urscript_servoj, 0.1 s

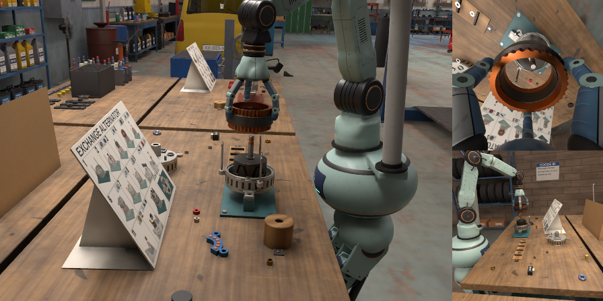R joints -39 7 104 -5 64 -57, 341 263 255, 3 0 -100, -14 99 0, 120, tips 0 -68 147, 60 34 147, -58 34 147. Torso joints 309. Base. Camera 358 1418 536, 4 -95 -32, -100 -5 3
servoj([-0.6826, 0.1140, 1.8219, -0.0822, 1.1149, -1.0000])
rq_move(40)
set_thumb([0.000, -0.068, 0.147])
set_index([0.060, 0.034, 0.147])
set_middle([-0.058, 0.034, 0.147])
set_torso([0.309])
set_base([0.000, 0.000, 0.0000])

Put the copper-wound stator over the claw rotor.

servoj([-0.7030, 0.1599, 1.8882, -0.0868, 1.0124, -0.9867])
rq_move(66)
set_thumb([0.000, -0.036, 0.146])
set_index([0.016, 0.009, 0.142])
set_middle([-0.014, 0.012, 0.141])
